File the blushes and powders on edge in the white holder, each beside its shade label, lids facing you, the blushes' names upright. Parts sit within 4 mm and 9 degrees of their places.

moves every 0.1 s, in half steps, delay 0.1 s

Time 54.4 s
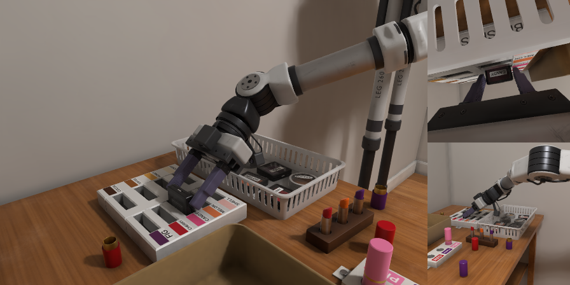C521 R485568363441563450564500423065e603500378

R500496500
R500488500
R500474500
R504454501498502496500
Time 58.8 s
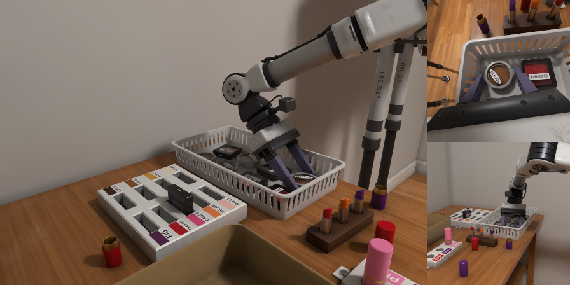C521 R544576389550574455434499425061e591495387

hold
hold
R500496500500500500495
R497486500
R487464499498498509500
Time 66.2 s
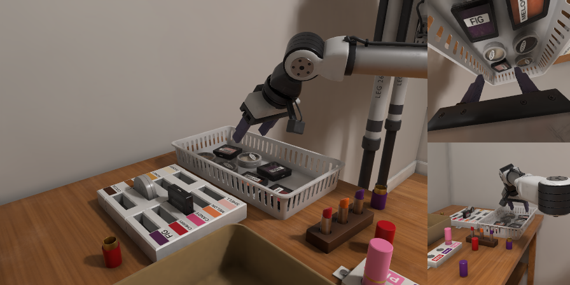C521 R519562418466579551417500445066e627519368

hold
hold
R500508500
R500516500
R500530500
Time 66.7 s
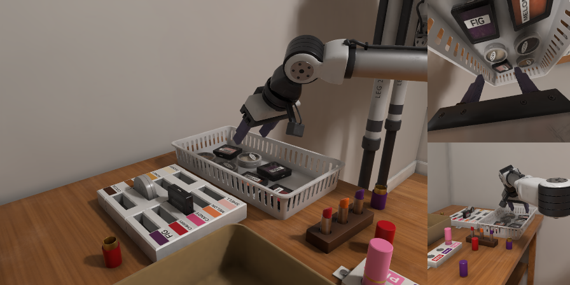C521 R519563418467579551417500445066e627520369

R500542500
R500548500e500520503
R500546500e500518503
R500538500e497514503
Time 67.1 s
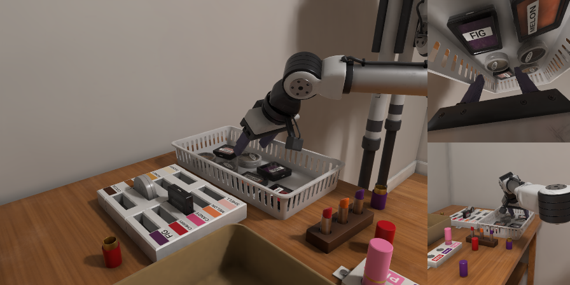C521 R519571418467579551417500445066e627525369

R501528501
R500518500
R500510500
hold
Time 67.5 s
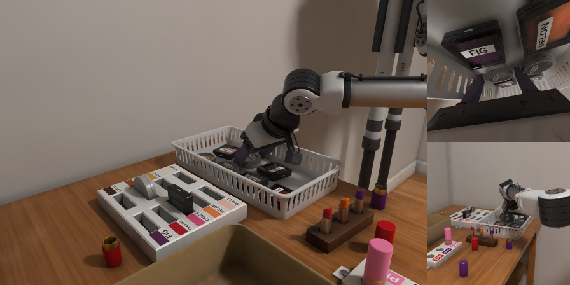C521 R519577418467579551417500445066e627527370

hold
R500500500
hold
R500500500500500500487
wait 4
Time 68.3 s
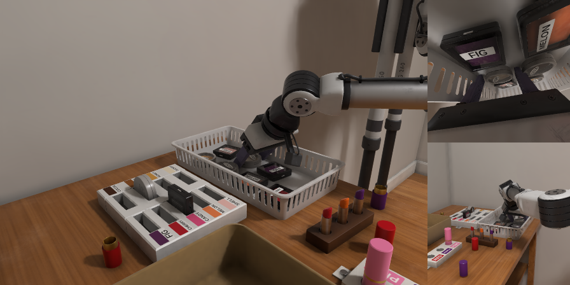C521 R519577418466579551417500445056e627527370

hold
hold
R499492499499502501495
R497478497495504503500
R488448489484508509500
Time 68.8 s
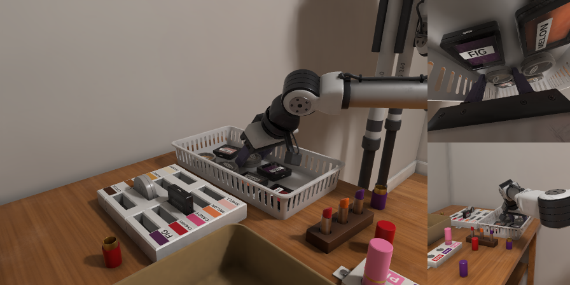C521 R519575417466579551416499446056e627526369

R478422483471516517500e486438495
R464408471453526525500e479414497
R454412462438534530500e470404503
R447436458430540531500e464416511
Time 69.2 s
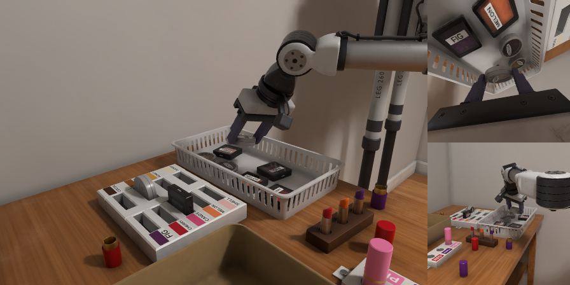C521 R512558412460586531411471466056e623510369

R444462455424544528500e463430515
R443488452421544523500e463444518
R442494451419544519500e459442522
R443498452419542513500
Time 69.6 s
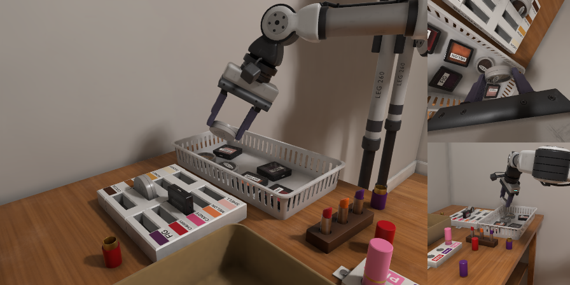C521 R499553401448585492416452525056e615497373

R443500452417540509500
R443508452415538502500
R446516455416536498500
R452532460426530496500e441488536
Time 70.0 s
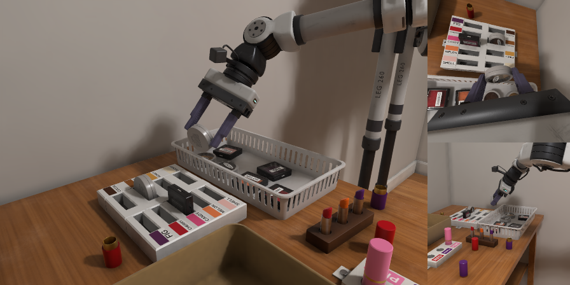C521 R489554393442573463428475564056e604490379

R461544468440522495500
R476540479461512495500
R491530489480506495500
R497516495
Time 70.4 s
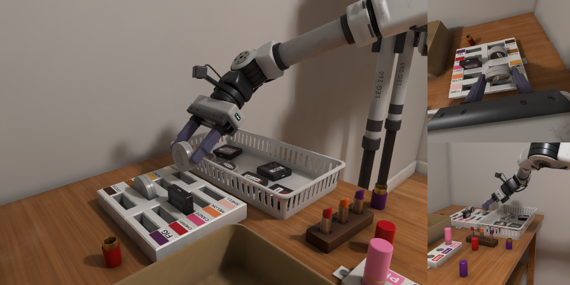C521 R483560388439561449435499576056e596491384

hold
R500502500500500500500
hold
hold
R501504501
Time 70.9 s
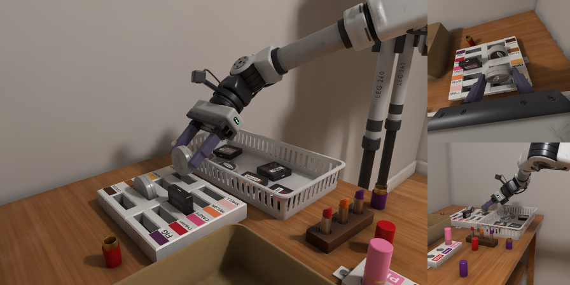C521 R483561388440561449435500576056e595492384

R500510503501500499500
R500512503
R500512503
R500510500
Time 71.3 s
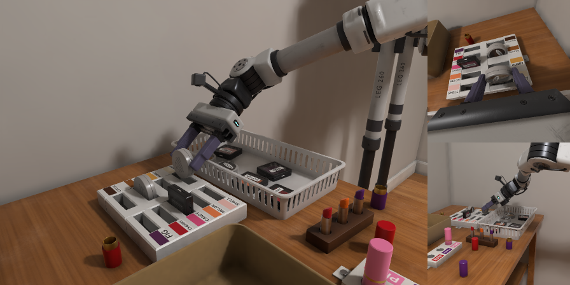C521 R483563388440562449435500576056e595493384

R500510500
R500510500
R500510500
R500510500
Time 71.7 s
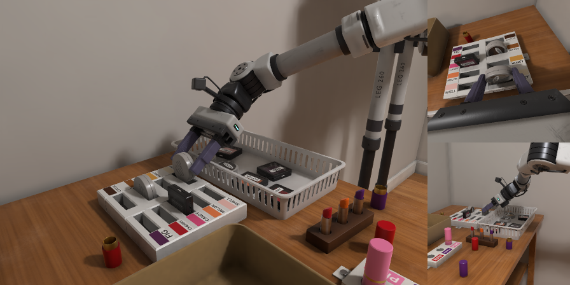C521 R483566388440562449435500576056e594494384

R500510500
R500512500
R501512499
R500510500
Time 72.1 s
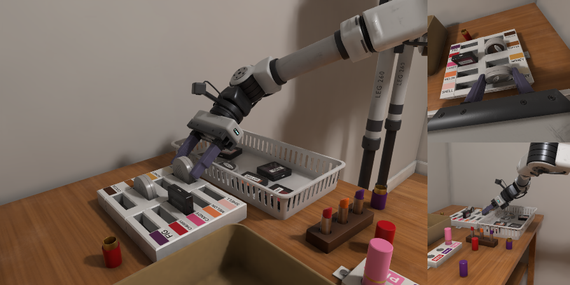C521 R483568388440562449435500576056e594496384

R500508500
hold
hold
R501502499500502500510
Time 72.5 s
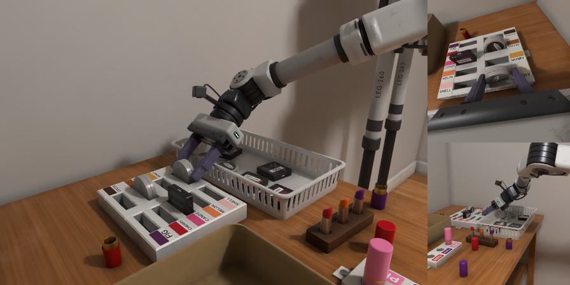C521 R483569388440561449435500576056e594496384

R501502499500502500509
hold
hold
hold
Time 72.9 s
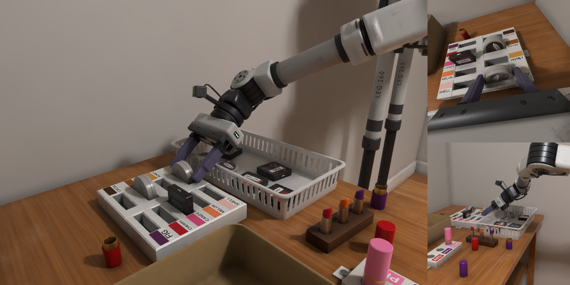C521 R483569388439561450436500577065e594496384

R501492499
R503480500501498499500
R511458502503498497500
R529446504504498496500e527452494
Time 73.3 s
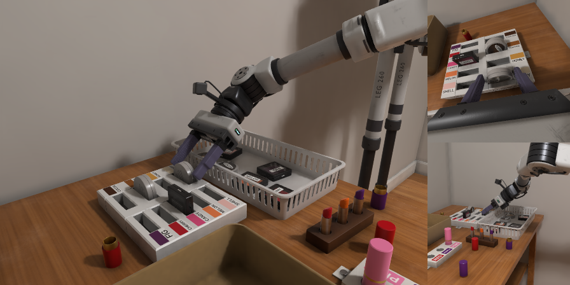C521 R484565388440562450435500576065e595494384

R558458507507496493500e540448488
R587480511509492490500e551456482
R606494514513490485500e562468475
R613498515513490485500e570494466
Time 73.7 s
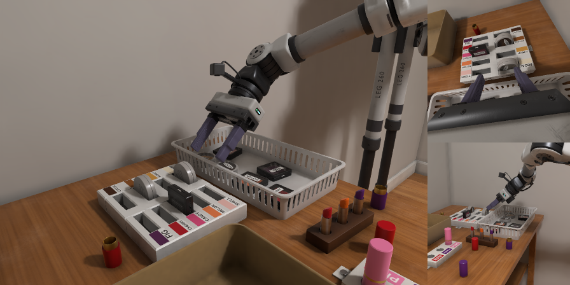C521 R500559390447569451432500573065e606484380

R601502513512490487500e562504470
R583508509511492488500
R551512508
R529516504504498496500
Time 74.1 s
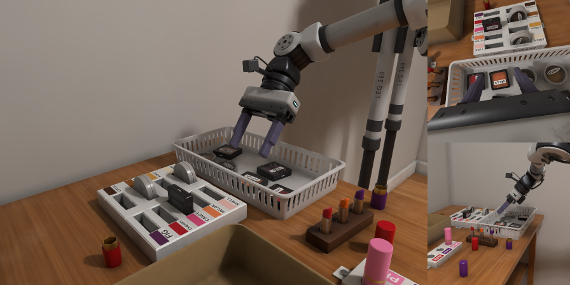C521 R517560393455576454428500570065e616484375

R510512501
R503506500501498499500
hold
hold
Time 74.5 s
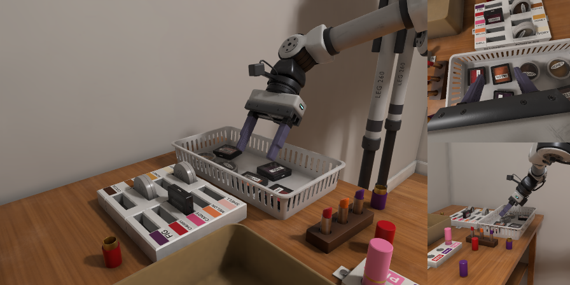C521 R519562393456577454428500569065e616485375

R499506499
R499516499
R499530501
R499540501
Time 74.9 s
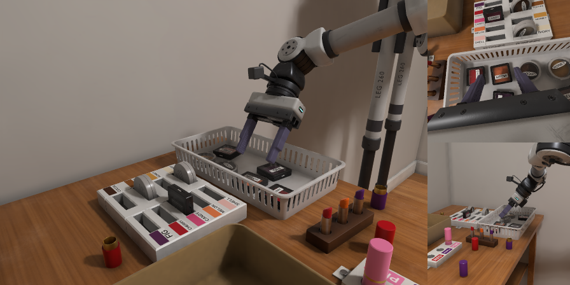C521 R519566393456577454428500569065e616487375

R499546501
R501546501
R501536501
R500528500
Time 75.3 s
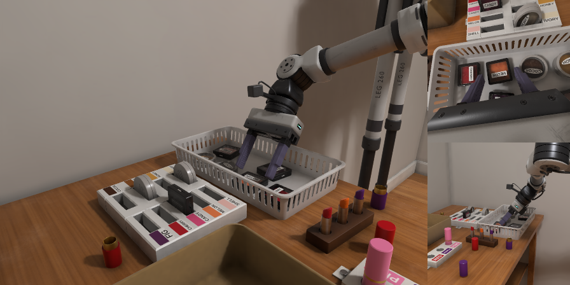C521 R519574393456577454428500569065e614493374

R500518500
R500510500
R500504500
hold
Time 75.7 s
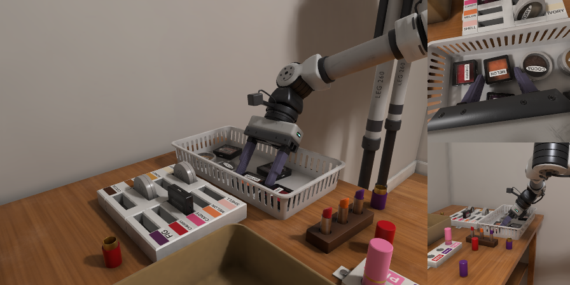C521 R519576393456577454428500569065e613495374

hold
hold
R500500500500500500487
hold
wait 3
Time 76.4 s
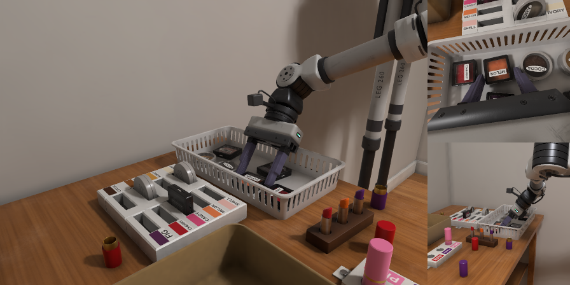C521 R519576393456577454428500569055e613495374

hold
R501494499
R500486497501498501495
R496464496506492505500e511480499
R491438492512480513500e517474499
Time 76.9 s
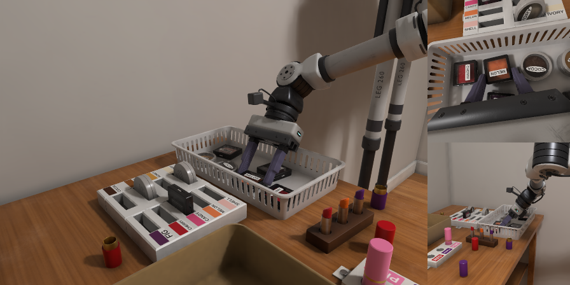C521 R518573393456577455426498567055e614493374

R485416487518466524500e521478497
R479404481528450535500
R473414476535438542500
R470436473539434546500
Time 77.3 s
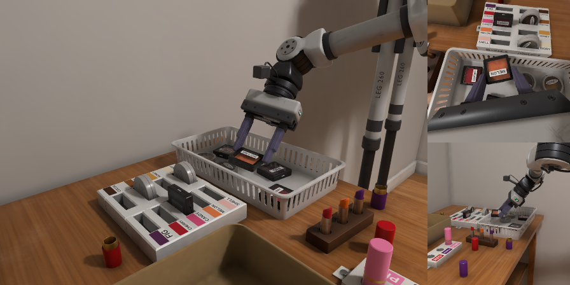C521 R515557390454576454414474544055e618491373

R469464472540432549500
R470484473541432550500e500552492
R470496473544432550500
R470498473544434550500
